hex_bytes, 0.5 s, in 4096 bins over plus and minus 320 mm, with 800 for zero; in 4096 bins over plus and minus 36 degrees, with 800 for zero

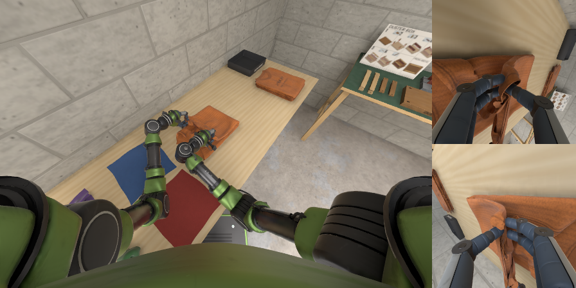R -23 666 458, 34 76 56, -52 65 -56, 1, tips 0 -8 142, 12 9 145, -12 11 145. L -176 665 583, 43 74 52, 44 -67 59, 0, tips 0 6 142, 12 -7 144, -12 -7 144. Base. Head 0 58. Camera 761, 0 85 53, 100 0 0

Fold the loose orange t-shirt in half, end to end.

80E8D081C8957D181AFFF80080080080080080080080080080473981A7657F97FEFFF800800800800800800800800800800800800800800
